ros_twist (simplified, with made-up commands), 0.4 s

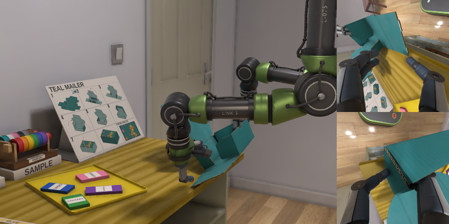R 443 -149 96, 1 39 -92, -15 91 38, 12, tips 0 -13 142, 12 16 144, -12 16 145. L 397 227 80, 15 -78 -61, -8 60 -79, 60, tips 0 39 146, 12 -38 147, -12 -38 147. Base. Camera -248 1217 478, 59 -78 -20, -80 -60 1

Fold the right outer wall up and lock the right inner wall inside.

right_twist: {linear: {x: 0.030, y: 0.036, z: 0.013}, angular: {x: 0.25, y: 0.03, z: 0.03}}
right_gripper: {position: 0.000}
right_thumb: {thumb_x: 0.000, thumb_y: 0.014, thumb_z: -0.007}
right_index: {index_x: 0.000, index_y: -0.015, index_z: -0.007}
right_middle: {middle_x: 0.000, middle_y: -0.020, middle_z: -0.009}
left_twist: {linear: {x: 0.000, y: 0.000, z: 0.000}, angular: {x: 0.00, y: 0.00, z: 0.00}}
left_gripper: {position: 0.060}
left_thumb: {thumb_x: 0.000, thumb_y: 0.000, thumb_z: 0.000}
left_index: {index_x: 0.000, index_y: 0.000, index_z: 0.000}
left_middle: {middle_x: 0.000, middle_y: 0.000, middle_z: 0.000}
cmd_vel: {linear: {x: 0.000, y: 0.000}, angular: {z: 0.000}}
